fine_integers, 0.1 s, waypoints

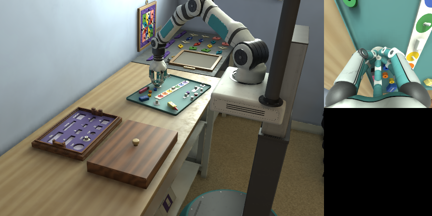R 601 -331 26, 0 0 -100, -30 96 0, 9, tips 0 -13 147, 14 -5 147, 8 11 147, -7 9 147, -11 -3 146. Base. Camera -74 1402 866, 30 -83 -48, -93 -37 4
60107,-33141,2575,4705,-31018,-29,929,0,-1274,14703,1381,-481,14673,772,1120,14715,-691,930,14708,-1082,-337,14615,0,0,0

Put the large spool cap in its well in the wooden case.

60134,-32674,3849,4806,-31089,-26,0,0,-182,14101,-3,28,13890,-127,-181,13813,209,-270,13808,117,-36,13917,3,-8,-5
